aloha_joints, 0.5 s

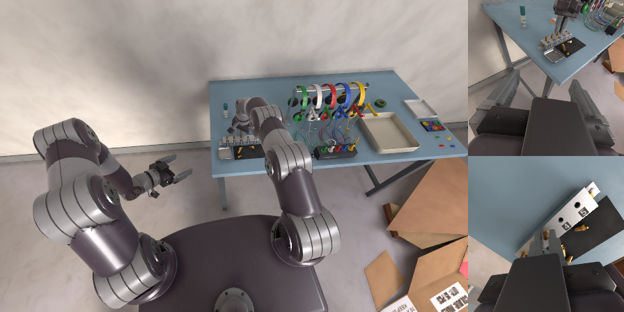R joints -2 73 13 43 0 45 43, 629 -168 60, 10 0 -99, -65 -76 -7, 14. L joints 22 40 39 106 -71 -65 -7, 444 137 148, 56 -69 -45, -79 -62 -3, 94. Torso joints 780. Camera 12 -12 842, 53 -10 -84, -18 -98 0
[0.382, 0.691, 0.685, 1.847, -1.233, -1.133, -0.120, 1.00, -0.039, 1.267, 0.234, 0.752, -0.006, 0.783, 0.752, 0.15, 0.780]

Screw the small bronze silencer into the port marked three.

[0.382, 0.691, 0.686, 1.847, -1.233, -1.133, -0.120, 1.00, -0.040, 1.268, 0.232, 0.754, -0.008, 0.784, -0.398, 0.15, 0.780]
